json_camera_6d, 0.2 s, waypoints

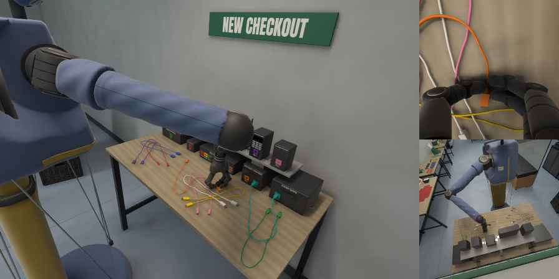R 43 265 1236, -6 89 45, 87 -18 46, 5, tips 0 -17 158, 15 7 160, -15 13 160. Base. Camera 787, 6 -89 -45
{"arm": {"position": [0.043, 0.265, 1.236], "rotation": [-0.490, -0.418, 0.765, 0.870, -0.176, 0.462], "gripper": 0.005, "thumb": [0.000, -0.017, 0.158], "index": [0.015, 0.007, 0.160], "middle": [-0.015, 0.013, 0.160]}, "base": [0.000, 0.000, 0.000]}

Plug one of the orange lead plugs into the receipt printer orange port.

{"arm": {"position": [0.043, 0.266, 1.236], "rotation": [-0.491, -0.417, 0.765, 0.869, -0.175, 0.462], "gripper": 0.005, "thumb": [0.000, -0.018, 0.158], "index": [0.015, 0.006, 0.160], "middle": [-0.015, 0.014, 0.160]}, "base": [0.000, 0.000, 0.000]}
